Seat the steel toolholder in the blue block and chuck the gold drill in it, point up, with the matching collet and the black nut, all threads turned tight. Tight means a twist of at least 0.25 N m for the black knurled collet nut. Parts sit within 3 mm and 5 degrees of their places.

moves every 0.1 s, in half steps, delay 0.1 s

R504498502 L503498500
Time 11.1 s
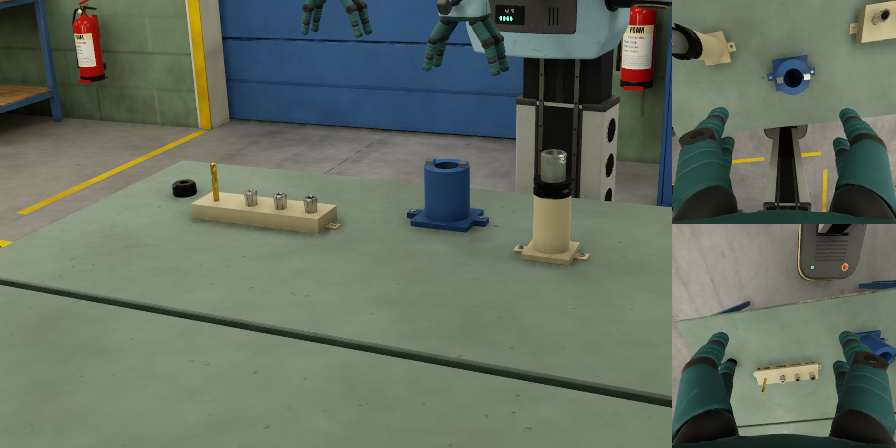C521 R497581743500600500583500444112t519434631i519566631m481566631r481434631e500539819 L554589669500600500417500556112t519566631i519434631m481434631r481566631e629546656

B504497502
B514490507
L500502500 B526482513
B536474517
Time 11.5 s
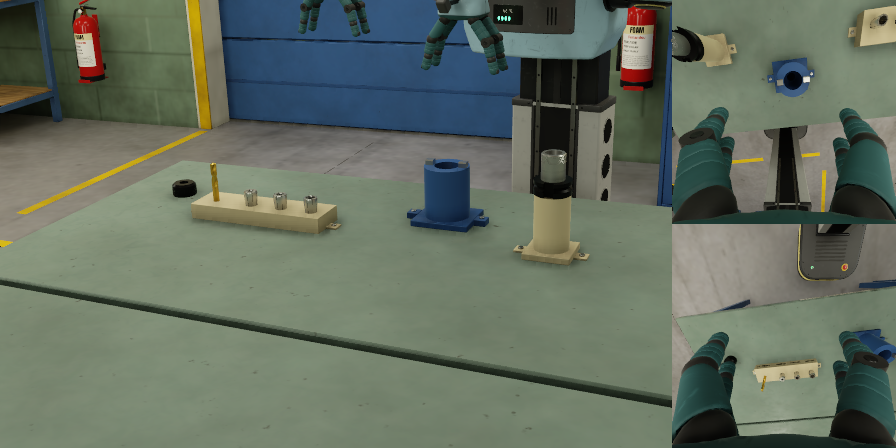C521 R494580741500600500584500445112t519434631i519566631m481566631r481434631e497539816 L553588667500600500416500555112t519566631i519434631m481434631r481566631e627546655

B543470520
B544469521
B540472520
B532478516
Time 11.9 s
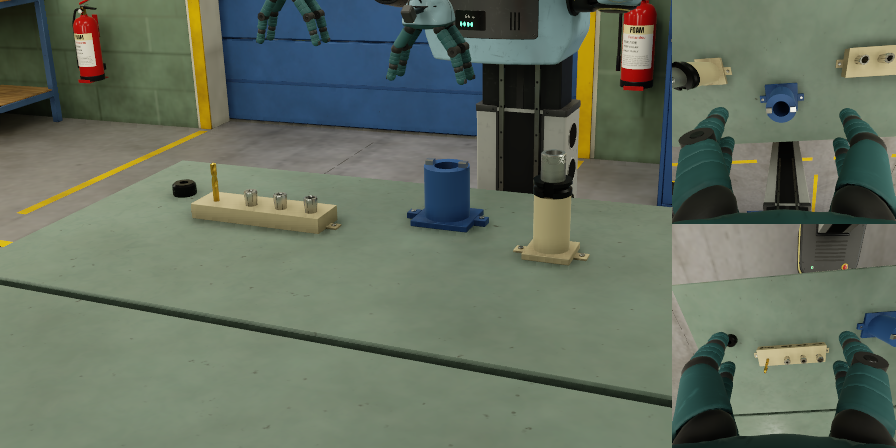C521 R472582724501600500587500451112t519434631i519566631m481566631r481434631e474539801 L535589654501600500413500549112t519566631i519434631m481434631r481566631e613546648

B521486510
R512494506
hold
hold
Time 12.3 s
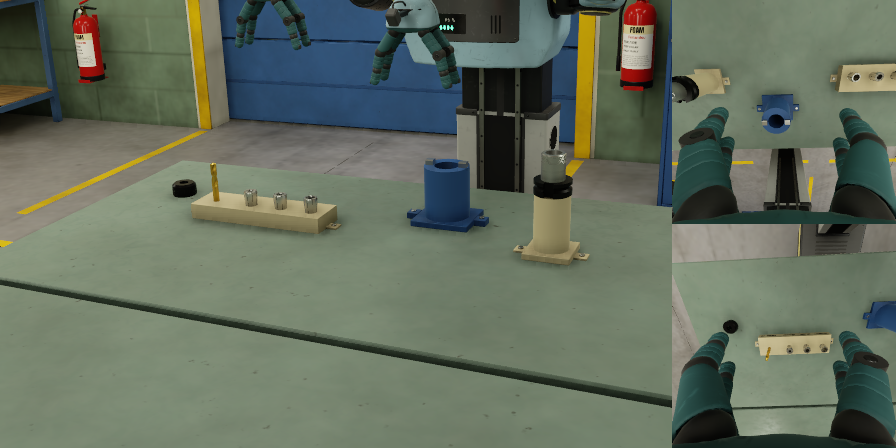C521 R466582717501600501588500453112t519434631i519566631m481566631r481434631e462539793 L530589649500600500412500547112t519566631i519434631m481434631r481566631e607546643

hold
hold
hold
hold
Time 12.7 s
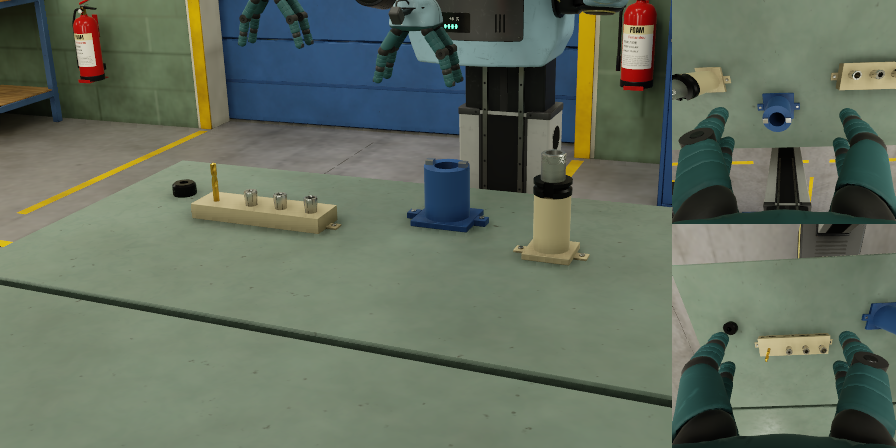C521 R466581718500600500588500453112t519434631i519566631m481566631r481434631e462539793 L531589650500600500412500547112t519566631i519434631m481434631r481566631e607546644

hold
hold
hold
R497502500499502498500
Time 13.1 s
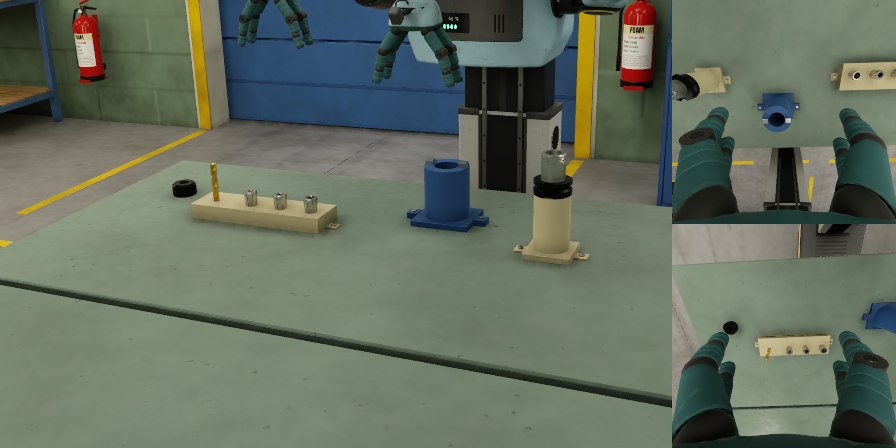C521 R467581718500600500588500453112t519434631i519566631m481566631r481434631e462539793 L531589650500600500412500547112t519566631i519434631m481434631r481566631e607546644

R492506499495506494500e496516505
R488512497491510489500
R485516497489514486500e493536510
R483524491487516480500e490544507
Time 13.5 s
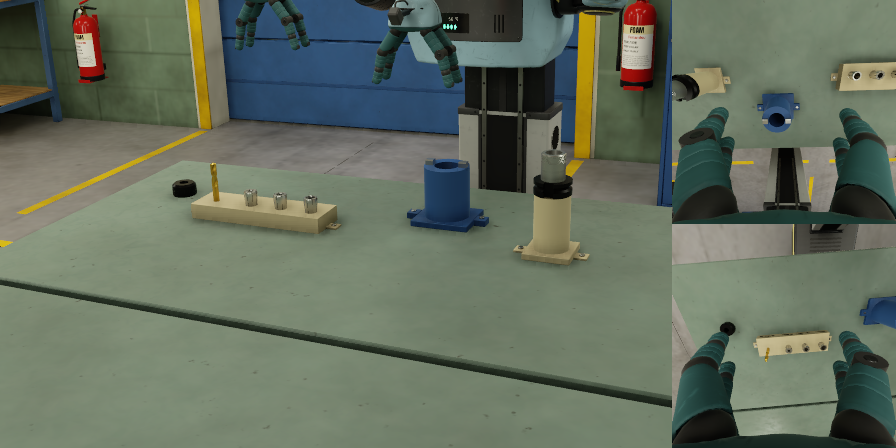C521 R465583717505600497586494450112t519434631i519566631m481566631r481434631e462542794 L531589650500600500412500547112t519566631i519434631m481434631r481566631e607546644

R484532482485516477500e488554504
R486540473485514474500e482566493 L503500500
R495546461485512474500e477576483
R504550446486506473500
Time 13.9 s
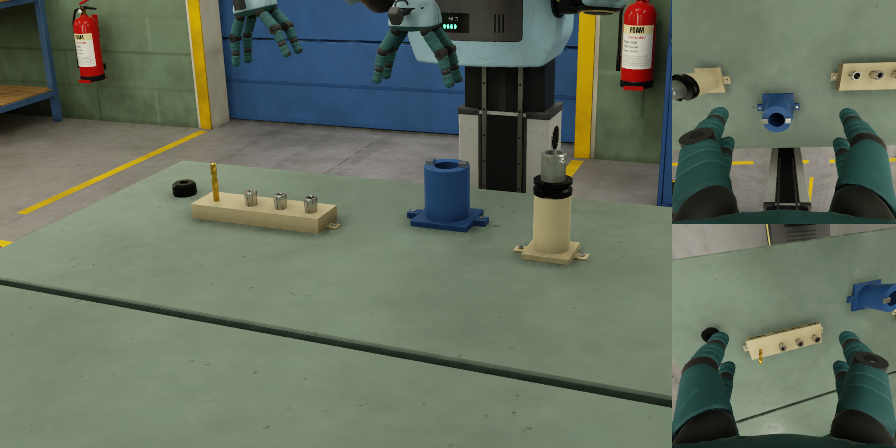C521 R462588713518597487579478443112t519434631i519566631m481566631r481434631e460551795 L531589650500600500412500547112t519566631i519434631m481434631r481566631e607546644

R518552431489502473500e471574446 Le497502502
R531552418493496478500e469564430
R540548408496492485500e471544414
R546546406501486492500e475526406
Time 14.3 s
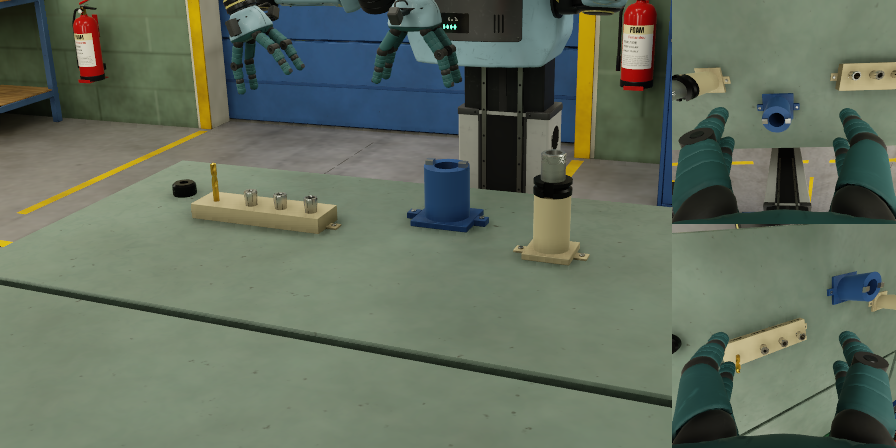C521 R465597701533592482574462444112t519434631i519566631m481566631r481434631e455564787 L531589650500600500412500547112t519566631i519434631m481434631r481566631e607546644

R549540409506484501500e479502397
R544534416507484510500e485484398
R535528425510486520500e493466402 Le500502500
R521522436511488527500e499452410 Le496500501
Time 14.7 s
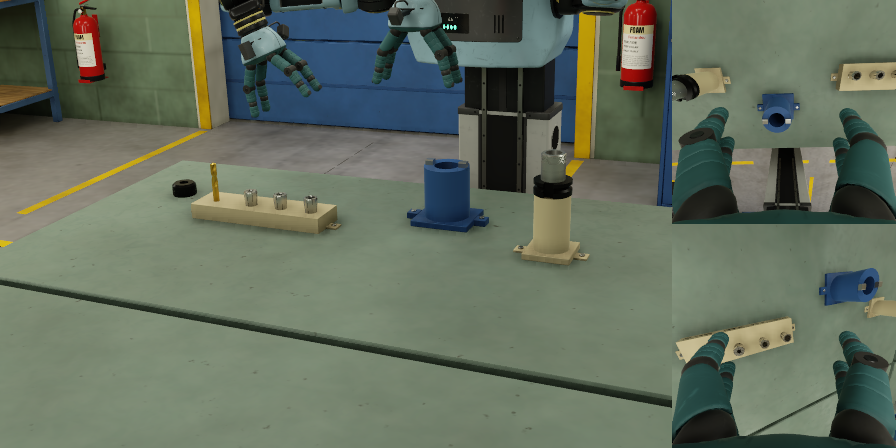C521 R471604687536592487578463449112t519434631i519566631m481566631r481434631e452566770 L531589650500600500412500547112t519566631i519434631m481434631r481566631e607546644

R505514448510490533500e506440422
R491508459508492534500e510436434
R478500469508496534500e513440447
R473496478507498532500e514444456
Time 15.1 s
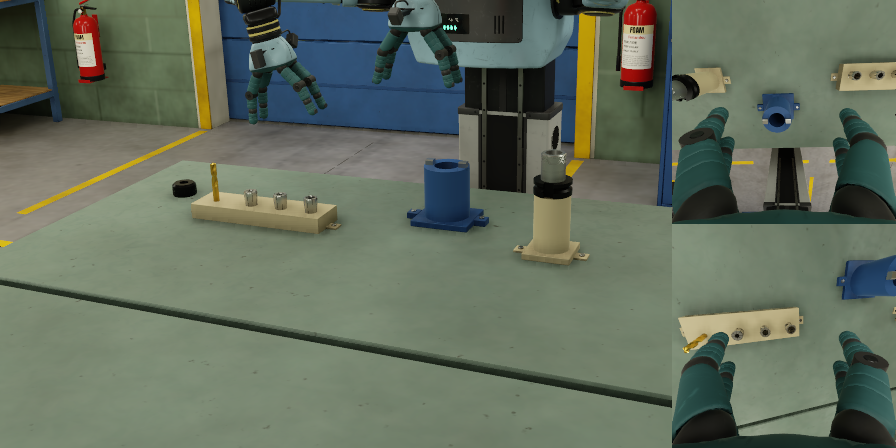C521 R472607676518598496587482453112t519434631i519566631m481566631r481434631e452557756 L531589650500600500412500547112t519566631i519434631m481434631r481566631e607546644

R471492485506500528500e514452466
R475492491504502522500e513460475
R484492495502502516500e509474485
Re505486491
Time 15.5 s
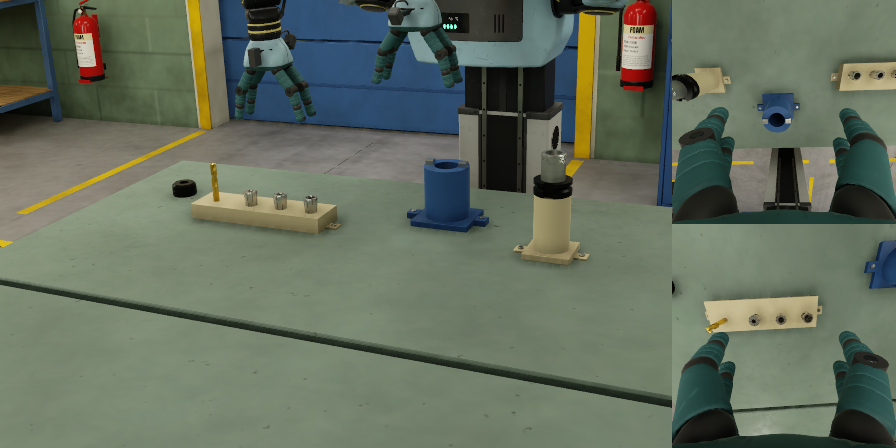C521 R467607674503600500588497453112t519434631i519566631m481566631r481434631e454548750 L531589650500600500412500547112t519566631i519434631m481434631r481566631e607546644

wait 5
R504498502
hold
R504496502
hold
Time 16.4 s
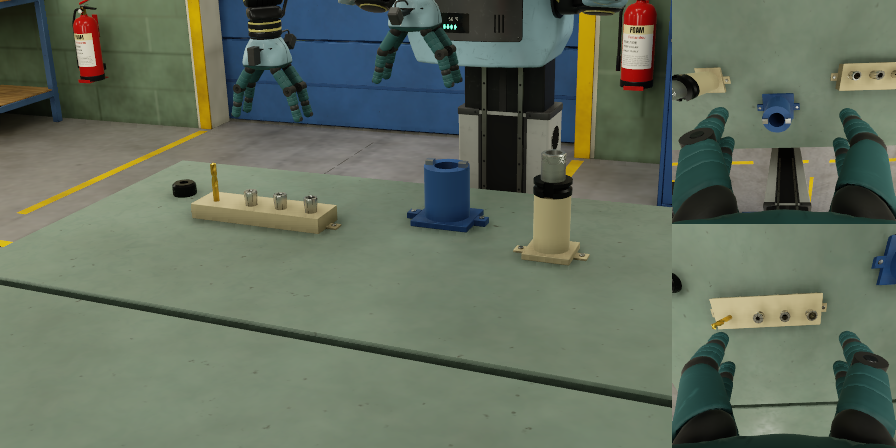C521 R466606674500600500588500453112t519434631i519566631m481566631r481434631e455546750 L531589650500600500412500547112t519566631i519434631m481434631r481566631e607546644

R504498502
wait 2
L518504491t500489500i500511500m500511500r500489500
L537512482t500488500i500512500m500512500r500488500
L564522466t500489500i500511500m500511500r500489500
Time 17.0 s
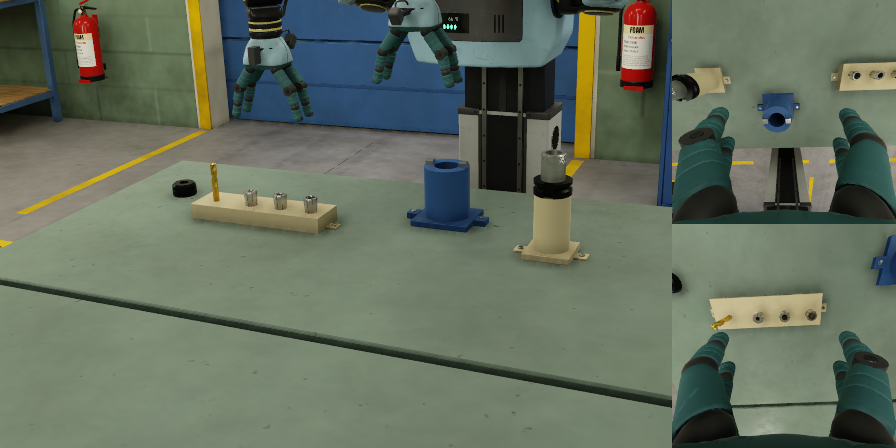C521 R466606674500600500588500453112t519434631i519566631m481566631r481434631e455546750 L531589649500600500412500547112t519564631i519436631m481436631r481564631e607546644

L584528455500498500500t500489499i500511499m500511499r500489499
L601532445t500489500i500511500m500511500r500489500
L608536440500498500500t500488500i500511500m500511500r500489500
L611538437500498500500t500488500i500512500m500512500r500488500
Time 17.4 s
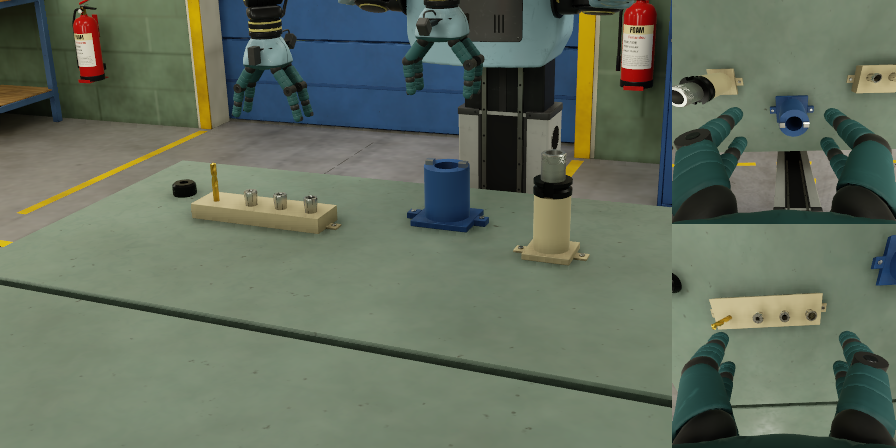C521 R466606674500600500588500453112t519434631i519566631m481566631r481434631e455546750 L544594642500600500411500547081t519548631i519451631m481451631r481549631e620549641

L612538439t500495500i500510500m500510500r500490500
L614540438t500495500i500504500m500504500r500495500
L612538439499498498500t500499500i500501500m500501500r500499500
L606538441t500493499i500508499m500508499r500492499
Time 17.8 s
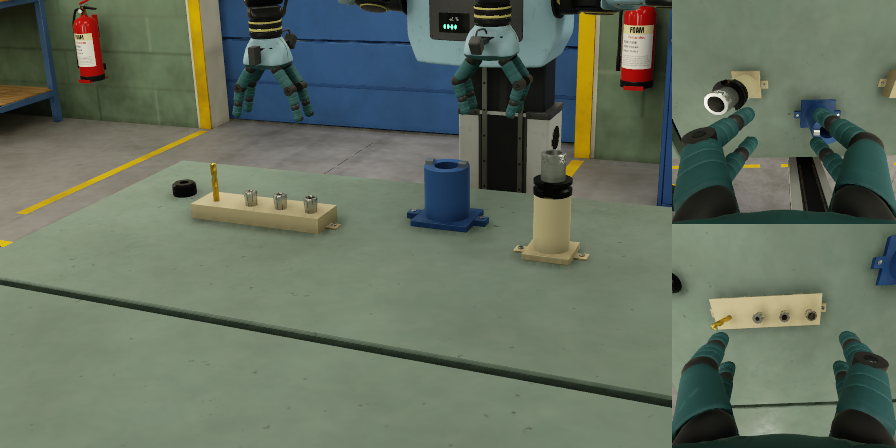C521 R466606674500600500588500453112t519434631i519566631m481566631r481434631e455546750 L563600631499600500411499546060t519538631i519462631m481462631r481538631e639554642

L598532447t500499500i500501500m500501500r500499500e572514525
L578526457t500494499i500509499m500509499r500491499e554508521
L557518469500498500500t500502500i500499500m500499500r500501500
L532510483r500502500
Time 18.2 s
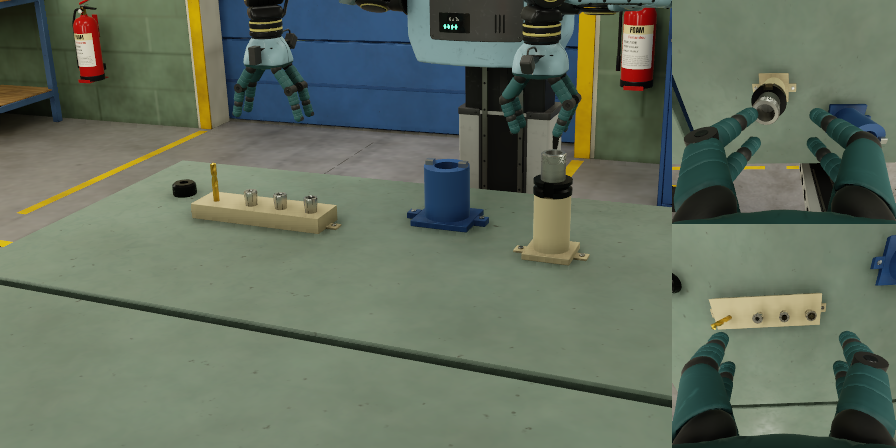C521 R467606674500600500588500453112t519434631i519566631m481566631r481434631e455546750 L580606621499600500411499545052t519534631i519466631m481466631r481534631e652557646

L515504493
hold
hold
Li500499500m500499500
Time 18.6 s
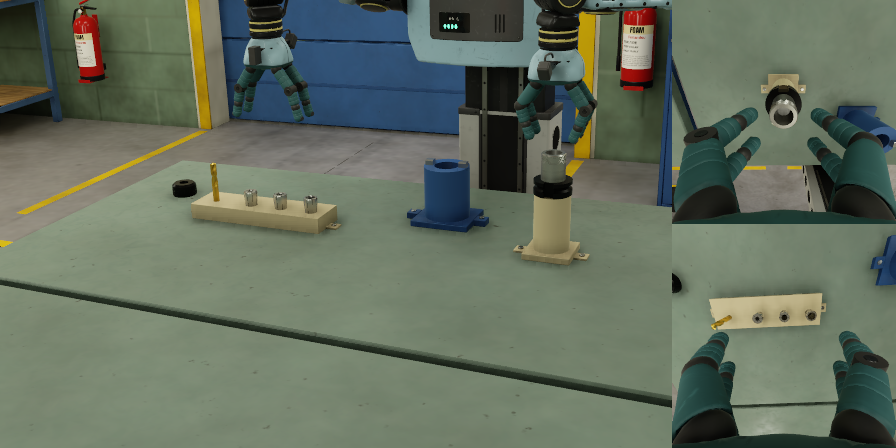C521 R466606674500600500588500453112t519434631i519566631m481566631r481434631e455546750 L584608619499600500410499544055t519536631i519465631m481465631r481536631e655558647

hold
hold
hold
L502498503
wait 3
L498516501t500495500i500505500m500505500r500495500
L500536500
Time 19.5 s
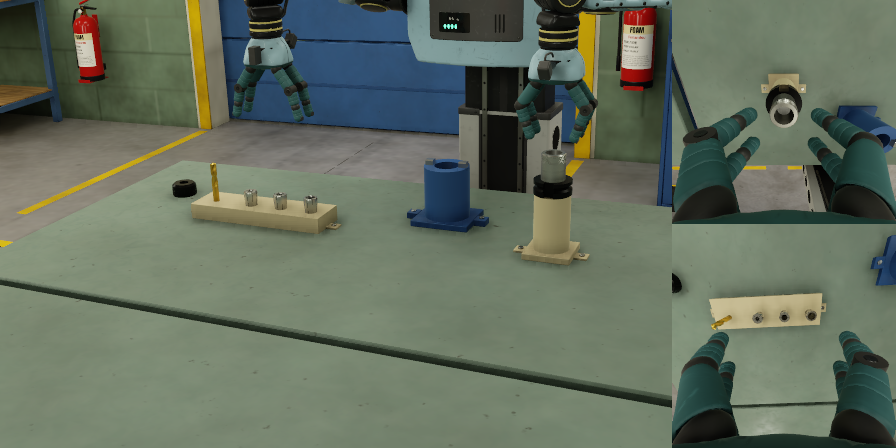C521 R467606674500600500588500453112t519434631i519566631m481566631r481434631e455546750 L584608619499600500410499544055t519536631i519464631m481464631r481536631e655558647

L500558500t500495500i500505500m500505500r500495500
L501568502t500495500i500505500m500505500r500495500
L501564502500498500500t500496500i500505500m500505500r500495500
L501550502i500505500m500505500r500495500
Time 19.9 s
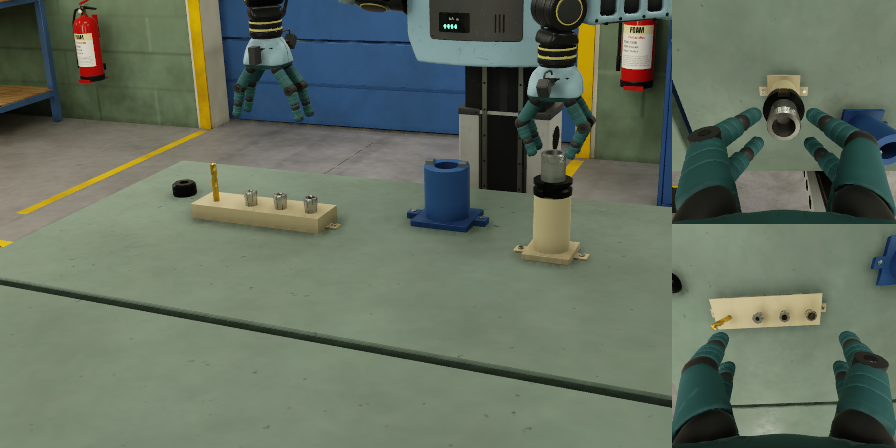C521 R466606674500600500588500453112t519434631i519566631m481566631r481434631e455546750 L584614619500600500410500544046t519531631i519469631m481469631r481531631e655560647

L501530502t500489498i500517496m500517496r500483496
Lt500496500i500507499m500507499r500493499
Lt500501501i500498501m500498501r500502501
Li500492502
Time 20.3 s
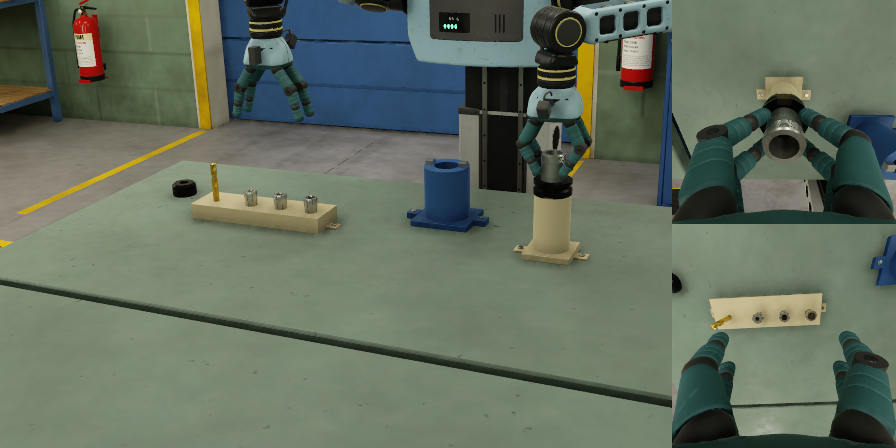C521 R467606674500600500588500453112t519434631i519566631m481566631r481434631e455546750 L584623619500600500410500544025t519522630i519480629m481481629r481519629e655563647

Lm500494501r500506501
Li500497500
R501508502t500512500i500488500m500488500r500512500 Lt500487500i500512500m500512500r500488500
R500522500 L501498502499502498500t500487500m500512500r500488500
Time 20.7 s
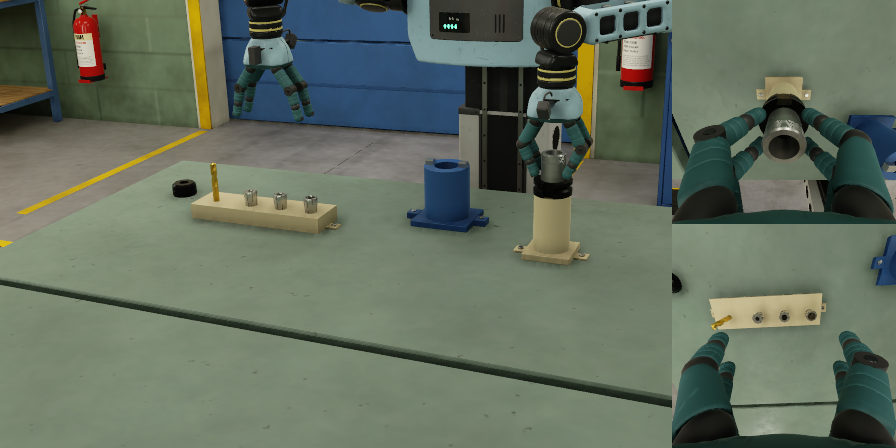C521 R466606674500600500588500453112t519434631i519566631m481566631r481434631e455546750 L584623619500600500410500544037t519526631i519473631m481474631r481526631e655563647

R498542497t500511500i500489500m500489500r500511500 Lt500488500i500512500m500512500r500488500
R496556495t500510499i500490499m500490499r500510499 Lt500500499i500501500m500501500r500497500
R498566494t500511500i500490500m500490500r500510500 L501500502500502500500t500486493i500520491m500518492r500483492
R500570493t500511500i500489500m500489500r500511500 Lt500476488i500534481m500532482r500470483
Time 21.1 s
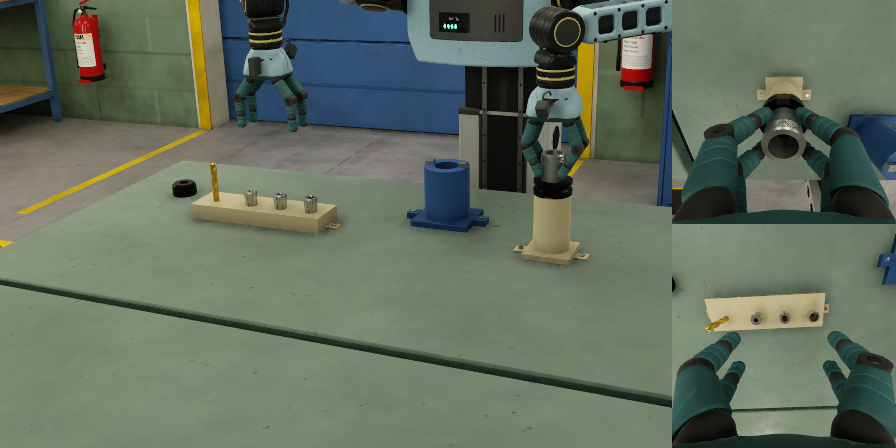C521 R466612673500600500588500453088t519448631i519553632m481553632r481448632e455548748 L583622619500600500410500544022t519518633i519480632m481482632r481517632e655563647

R500570493t500512500i500489500m500489500r500511500 Lt500479490i500530484m500528485r500474486
R497570492t500511500i500489500m500489500r500511500 Lt499478490i500532482m500529484r500471484
R495570494t500512500i500489500m500489500r500511500 L501486502500502500500i500533481m500530483r500470483
R496572495t500510500i500489500m500489500r500511500 L501468502500506500500t498478490i500534481m500531482r500469482
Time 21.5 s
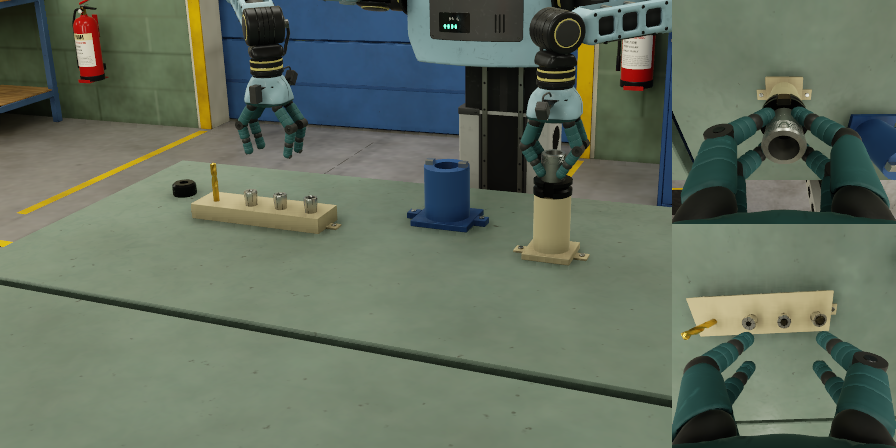C521 R466624671500600500588500453061t519463631i519540631m481540631r481460631e454553745 L584623619500600500411500545016t520515630i519483631m481485630r481515630e655563647

R499566496t500505500i500494500m500494500r500506500 L500440503500516500500t498477489i500535479m500533480r500468480
R499554498t500503500i500495500m500495500r500505500 L500408503498528501500t498475487i500539475m500536477r500465477
R498538501t500503499i500496499m500496499r500504499 L499380506500540500500t498473485i500541471m500539473r500462473
Rt500508498i500488497m500488497r500512497 L499368506500546500500t498472484i500542470m500539472r500461472e488460497
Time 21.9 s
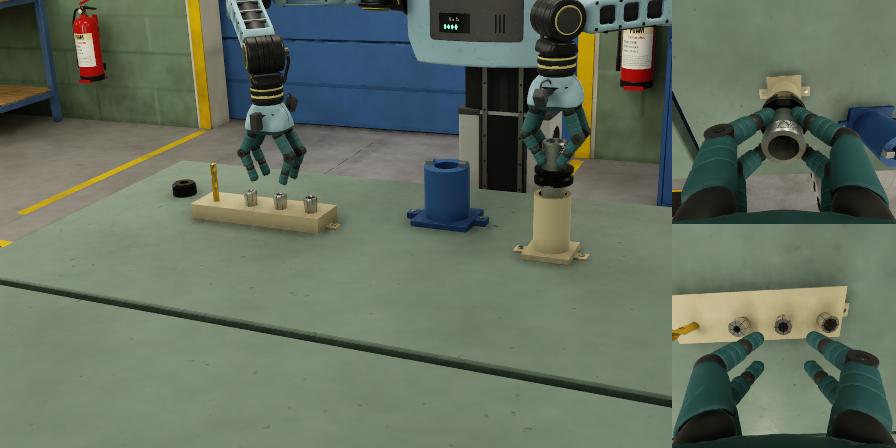C521 R465636670500600500588500453043t519472631i519531632m481531632r481469632e455557742 L584616619500600500415500552015t520514630i519483631m481486630r481514630e655561647

Rt500503499i500495499m500495499r500505499e503498490 L488378517500548500500t498473485i500541471e481460495
Rt500498500i500500501m500500501r500500501 L473400534500548500500i500540472m500538473r500462473e474462492
Rt500496501 L454428558500548500500t498474485
Ri500503501m500503501r500497501 L435454580500548500500
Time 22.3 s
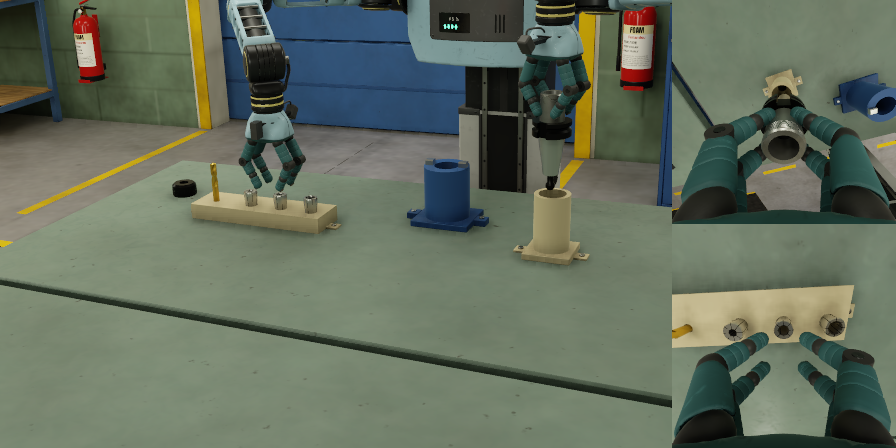C521 R465639670500600500588500453033t519476630i519524630m481524630r481476630e455557742 L582597621500600500432500573014t520514630i519484631m481486630r481514630e653554646

L424474594500548500500t498474486i501540473m501538474r501463474
L418486601500548500500
L420492602500548500500
L420494602500548500500
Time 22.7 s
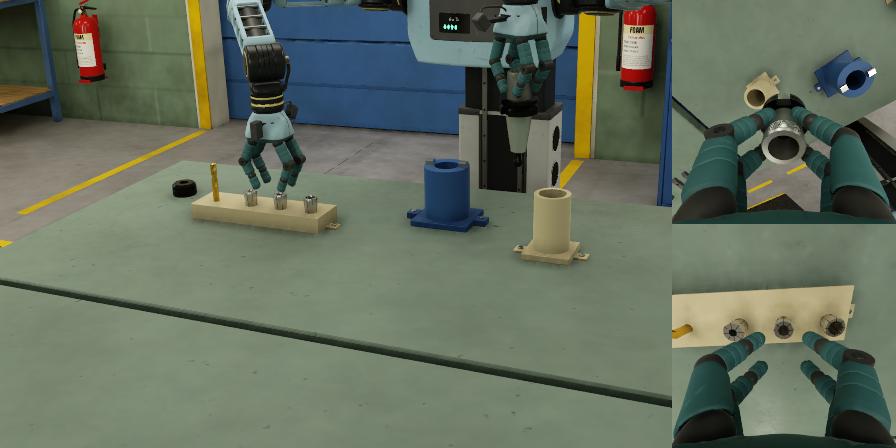C521 R465639670500600500588500453038t519473631i519527631m481527631r481473631e455557742 L570592635500600500455501589014t520514630i519484631m481486630r481514630e645551644

L420494602501546502500e415484487
L420494602501546502500e410486491
L422498598501546502500e411488496
L430508592501548502500i501540473m501537474r501463474e412496500
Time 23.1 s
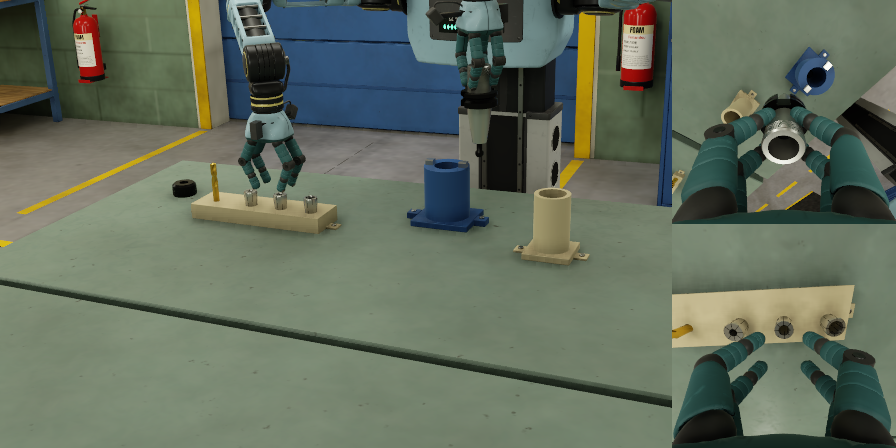C521 R465639670500600500588500453038t519473631i519527631m481527631r481473631e455557742 L556592651500600499482501598014t520514630i519484631m481486630r481514630e631549641

L443528574501548502500e427508501
L465554547501548502500t497475486i501540473m501537474r501463474e453526498
R503498500 L485574524501546502500i501540473m501537474r501463474e475536497
L497584510501548502500i501540473m501537474r501463474e494540495
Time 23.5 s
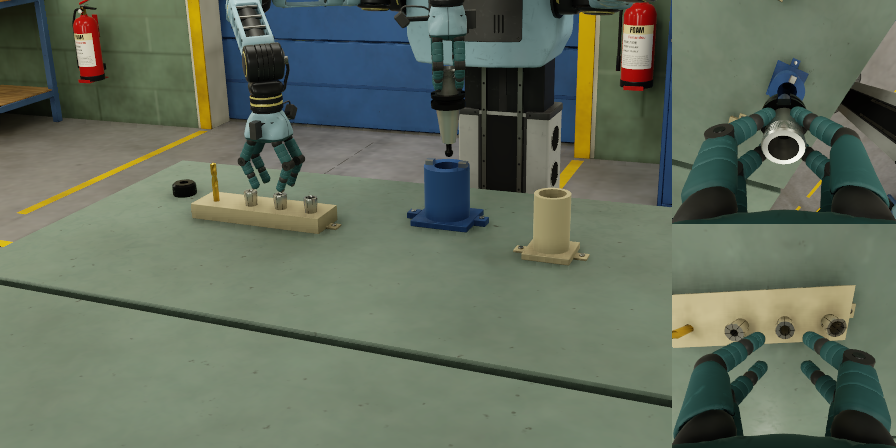C521 R464639670500600500588500453038t519473631i519527631m481527631r481473631e455557742 L545596664500600499510501599014t520514630i519484631m481486630r481514630e618550641

L502578503501544502500i501540472m501538474r501463474
L504564502500538500500i501540472m501538473r501463474
L504542502500526500500i501540472m501538473r502463474
L502520503500516500500i502540472m502538473r502462474
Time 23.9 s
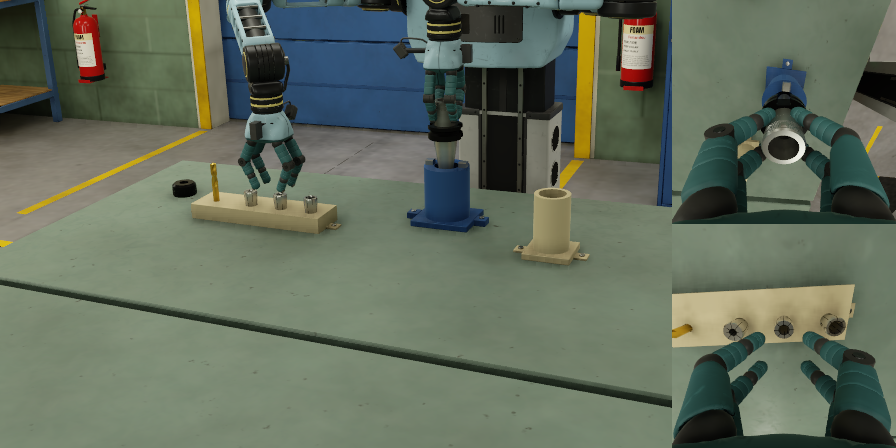C521 R465639669500600500588500453038t519473631i519527631m481527631r481473631e455557742 L545611665500600500536500593014t520514630i519484631m481486630r481514630e617557640

Li502540472m502538473r502462474
Li502540472m502538473r502462474
Li502540472m502538473r502462474
Li502540472m502538473r502462474
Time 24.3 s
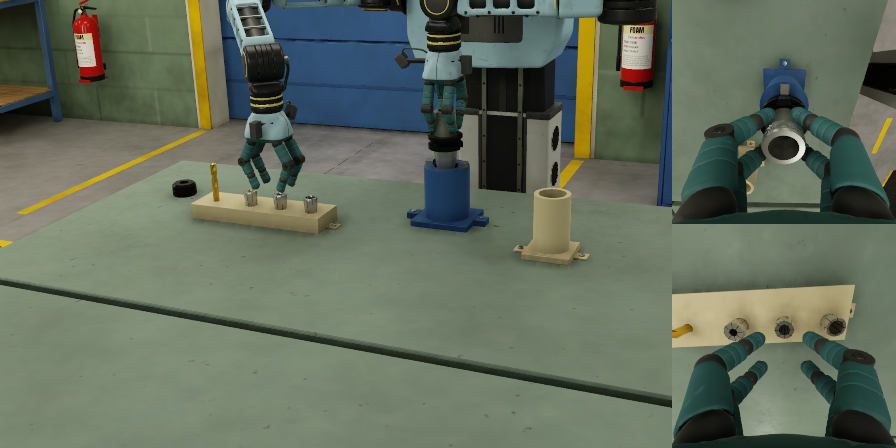C521 R465639670500600500588500453038t519473631i519527631m481527631r481473631e455557742 L545614665500600500542500591014t520514630i519484631m481486630r481514630e617558640

Li502540472m502538473r502463474
Li502540472m502538474r502463474
L503492500i502540472m502538474r502462474
Li502540472m502538474r502462474
L504492502i502540472m502538474r502462474
Li502540472m502538473r502463474
Lt497475487i502540472m502538473r502463474
Li502540472m502538473r502463474
Li502540472m502538474r502462474
R502500503 Li502540472m502538474r502463474
R502516503 L504504502i502540472m502538474r502463474
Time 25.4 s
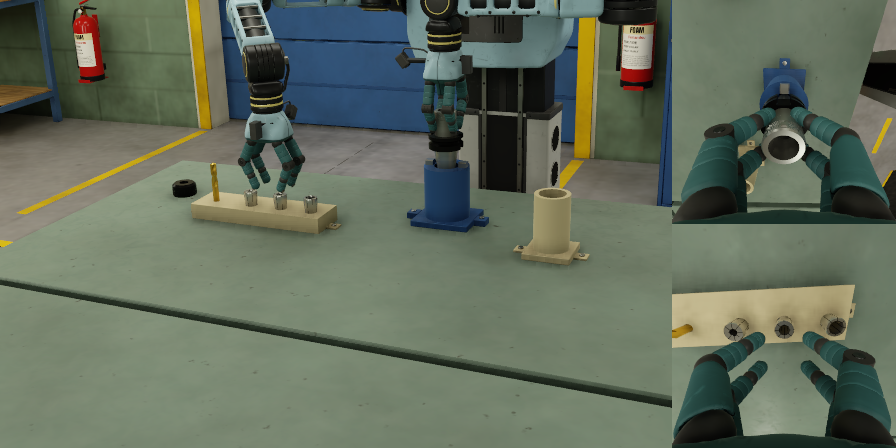C521 R465639670500600500588500453038t519473631i519527631m481527631r481473631e455557742 L545614665500600500542500591014t520514630i519484631m481486630r481514630e617558640

R504532502 L506516501500502500500i502540472m502538474r502463474
R504540502 L506528501i502540472m502538474r502463474
R504540502 L503532500500504500500i502540472m502537474r502463474
R502526503 L504530502i502540472m503537474r503463474
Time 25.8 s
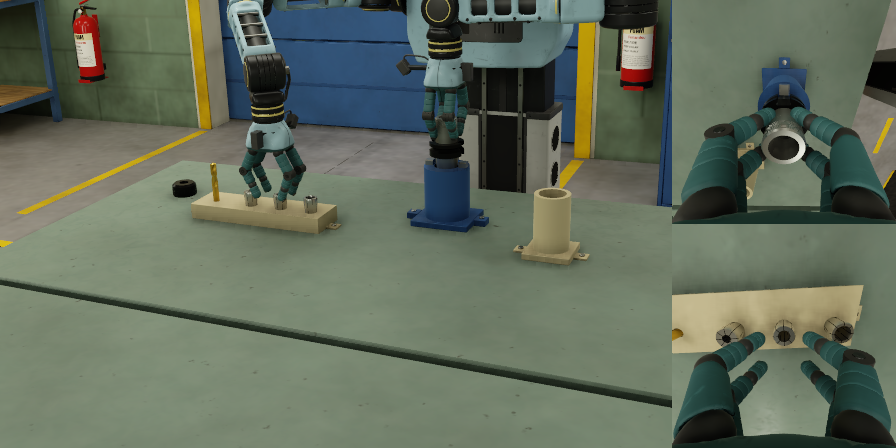C521 R465644670500600500588500453038t519473631i519527631m481527631r481473631e455559741 L545618665501600500543500590014t520514630i519484631m481486630r481514630e617560640

R502514503 L502522503i503540472m503537474r503463474
L502512503i503540472m503537474r503463474
Li503540472m503537474r503463474
Li503540472m503537474r503463474
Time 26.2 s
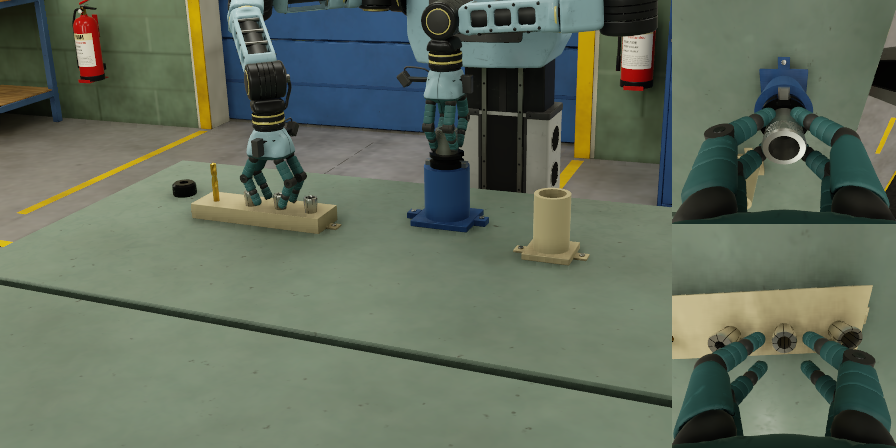C521 R465647670500600500588500453038t519473631i519527631m481527631r481473631e456561740 L545623665500600500544500590014t520514630i519484631m481486630r481514630e617562640

Li503540472m503538474r503463474
Li503540472m503538473r503463474
Li503540472m503538473r503463474
R503496500t500511500i500487500m500487500r500513500 L503502500t499487495i502523489m502521490r502479490
R502496499501502502500t500512500 L503502500500502500500t500499500i500499500m500499500r500499500
Rt500511500i500488500m500488500r500512500 Lt500502500i500498500m500498500r500502500
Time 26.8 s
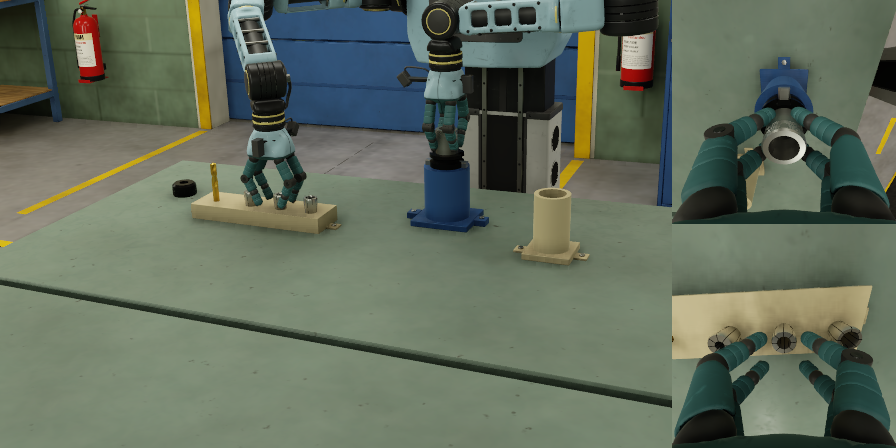C521 R465647670500600500588500452028t519478631i519522632m481522632r481478632e456561740 L545623665500600500544500590015t520515630i519483631m481486630r481515630e617562640

Rt500503499i500494498m500494498r500506498 Lt499504500i500497500m500496500r500504500
Rt500508496i500485493m500489494r500511494 L501492502t499511500i500491500m500490500r500511500
Rt500513494i500477489m500483491r500517491 L501472502t499516500i500486500m500484500r500517500
Rt500514494m500484492r500516492 L504444499t498515500m500485500r500515500
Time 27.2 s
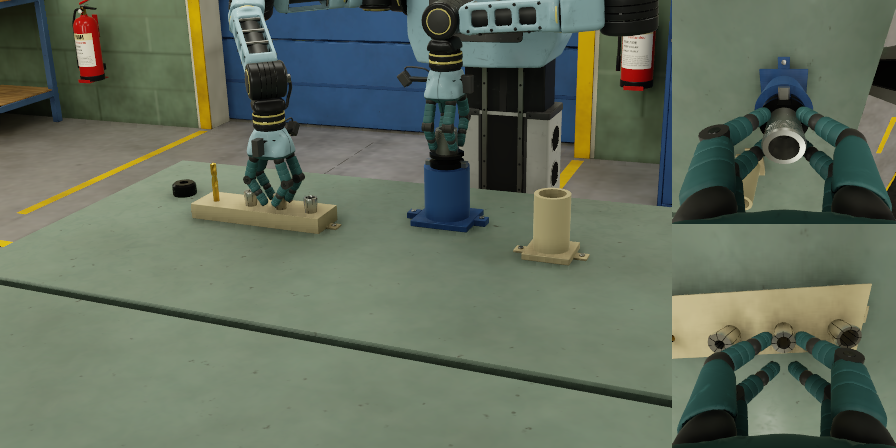C521 R465647669500600501588501452020t519482631i519518631m481510628r481490628e456561739 L545622665500600500545500589030t520523631i519476631m481478631r481522631e617562640

Rt500516494i500477490m500488495r500512495 L509422495t499507500i500494500m500492500r500507500
R502486503 L525420476t499501500i500499500m500498500
R504468502t500515495 L545434450t500498500r500499500
R513442500500496500500m500490495r500510495 L567456423500500500500
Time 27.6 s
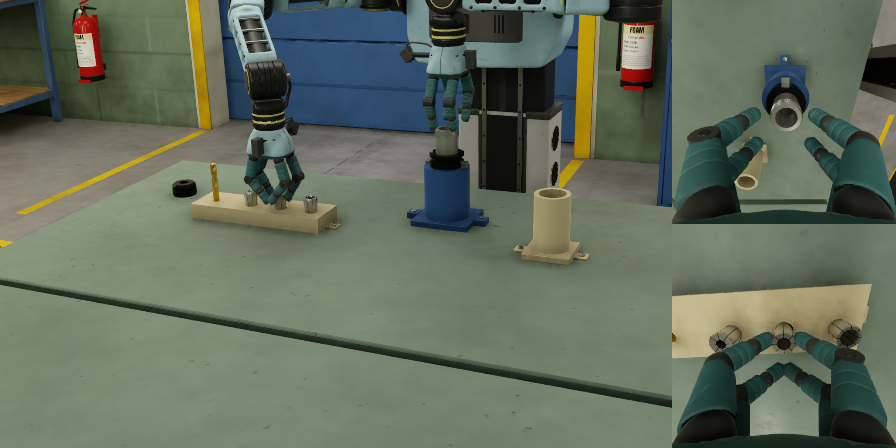C521 R465646670500600500588500452019t519482630i519518631m481506627r481494627e456561739 L547610663500600500545500589048t518532631i519468631m481468631r481532631e619558640

R530416497500488500500 L582476407
R554402494500482500500 L590490398
R580402492500480500500e509456488 L594496395e597504518
R600412492500480500500e516456475 L594498395e589502520
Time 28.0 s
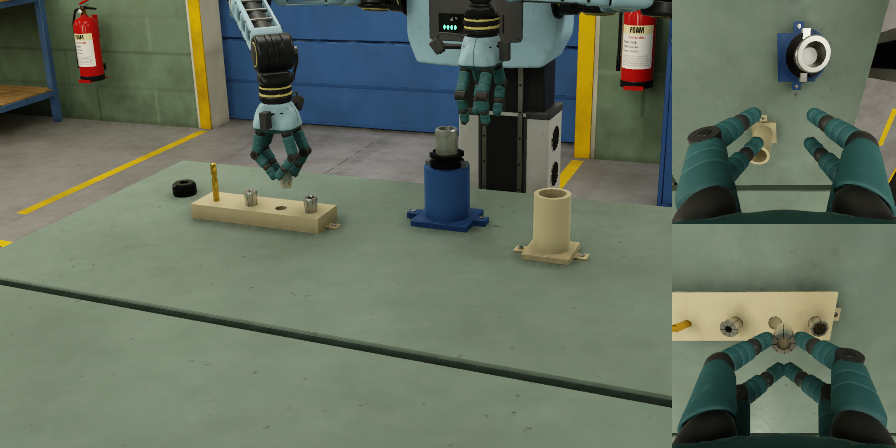C521 R470632669500600500591500458019t519482631i519518631m481506627r481494627e455556741 L560606647500600500545500589047t519531631i519468631m481468631r481531631e635557640

R614426491502480499500 L591498395
R623436489502478499500 L590500398
R627444488502478499500 L586500401
R630450488500478500500 L575500414
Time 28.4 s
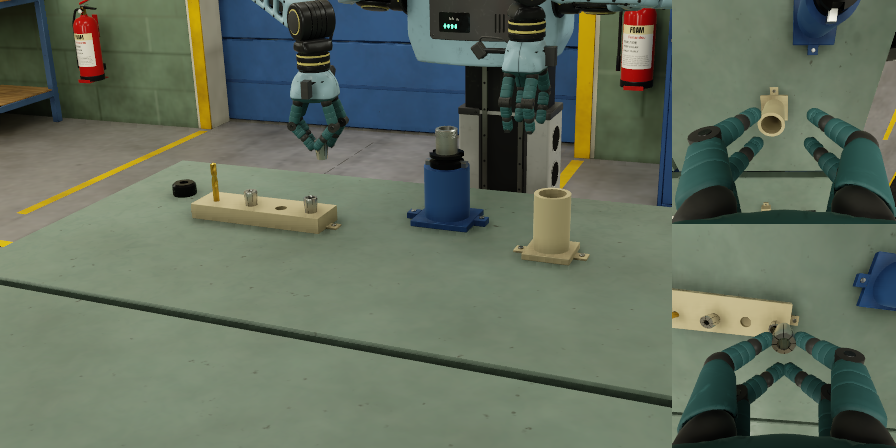C521 R489620667499600500595501469019t519482631i519518631m481506627r481494627e458549736 L576606629499600501545500589047t519531631i519468631m481468631r481531631e649558644

R630452488500480500500 L558500435
R629454491502480499500 L538500458
R628454490500480497500
R628454490500478497500e564474436 L507498492
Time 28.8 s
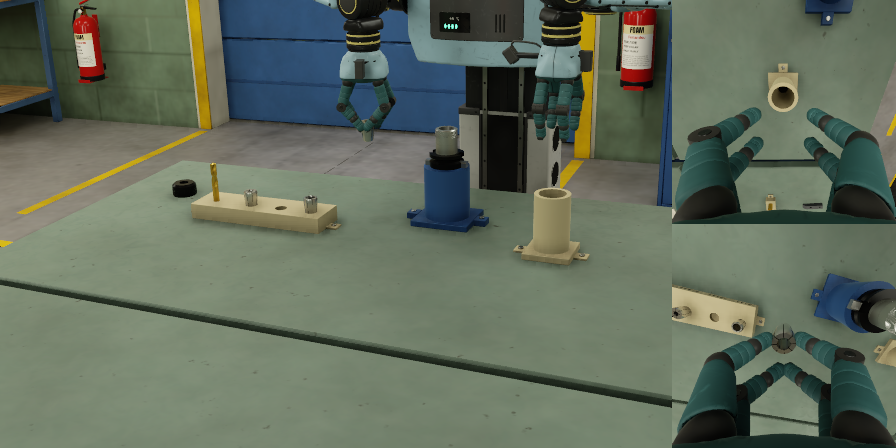C521 R512612664499600501598501481019t519482631i519518631m481506627r481494627e465544726 L585606618500600501545500589047t519531631i519468631m481468631r481531631e655559647

R628454490499478498500e571472438
R625458489499478498500
R621464490499480498500
R601482493500482497500
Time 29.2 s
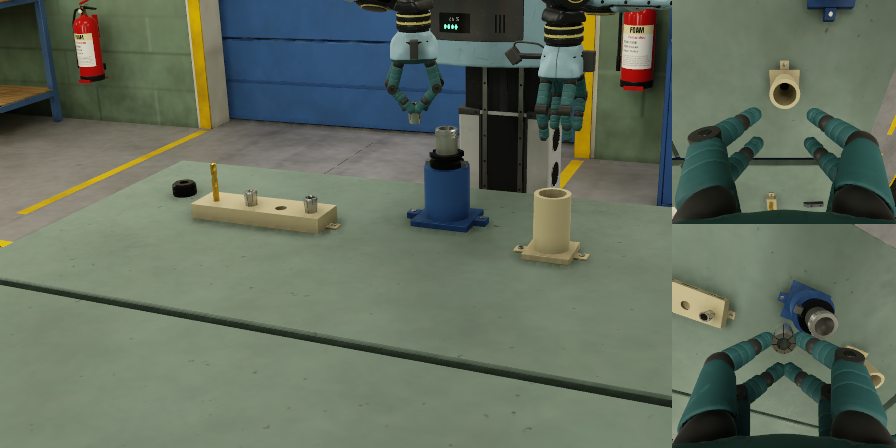C521 R533604662499600500600501494019t519482631i519518631m481506627r481494627e477540715 L586606617500600500545500589047t519531631i519468631m481468631r481531631e656559647

R570504496500484497500
R540514500499488498500
R517512502499492498500
hold
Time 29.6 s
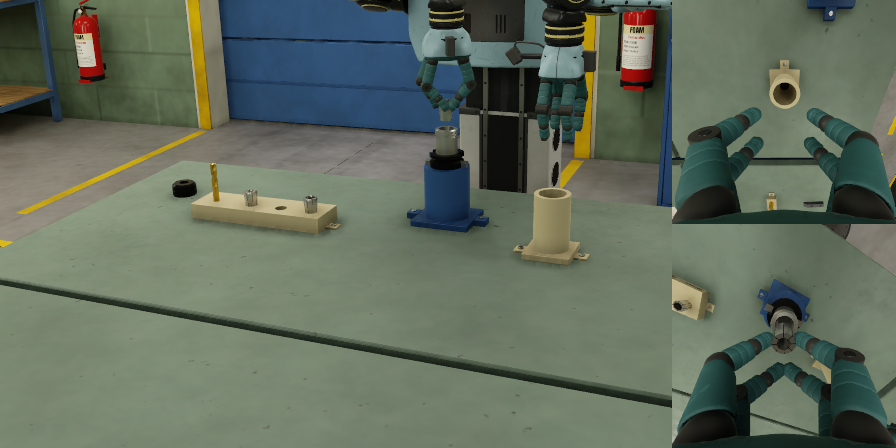C521 R545604661499600500600501503019t519482631i519518631m481506627r481494627e486540709 L586606617500600500545500589047t519531631i519468631m481468631r481531631e656559647

hold
hold
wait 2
R497498502 L498500504
R495500504 L495500504
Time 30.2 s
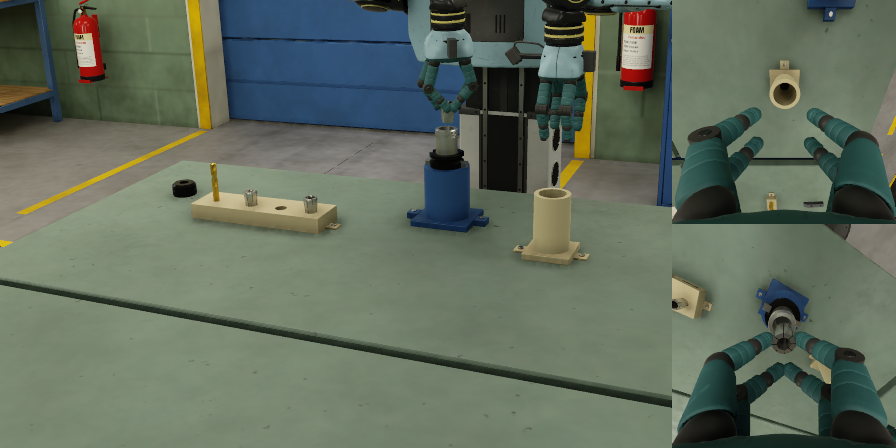C521 R546605661500600500600500504019t519482631i519518631m481506627r481494627e486540708 L586606617500600500545500589047t519531631i519468631m481468631r481531631e656559647

R495500504
hold
hold
hold
R498508507
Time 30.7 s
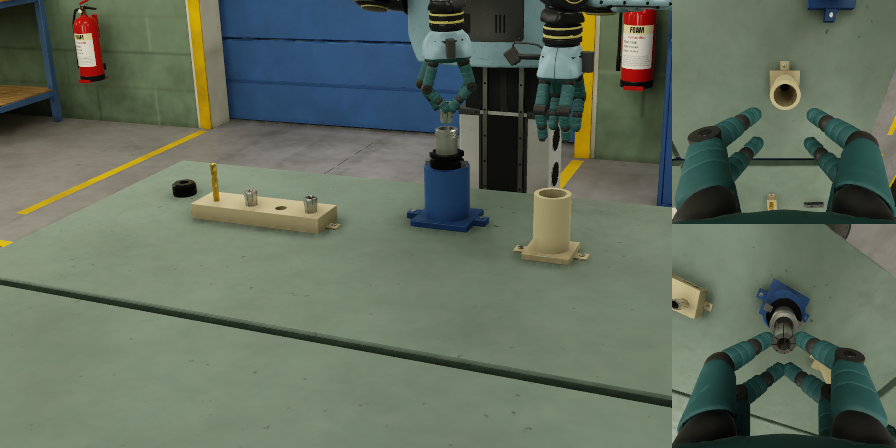C521 R545605661500600500600500504019t519482631i519518631m481506627r481494627e486540709 L585606617500600500545500589047t519531631i519468631m481468631r481531631e655559647

R497520510
R497532510
R498538507
R498536504
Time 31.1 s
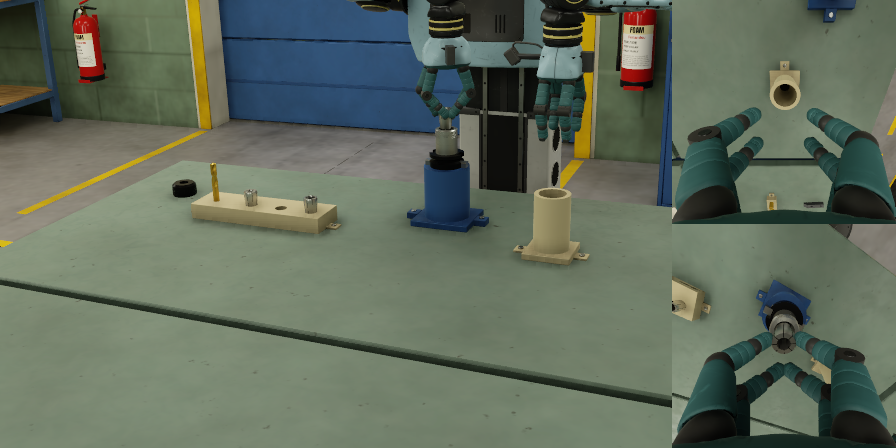C521 R545609662500600500600500504019t519482631i519518631m481506627r481494627e486541708 L585606617500600500545500589047t519531631i519468631m481468631r481531631e655559647

R500528503
R500516503
hold
hold
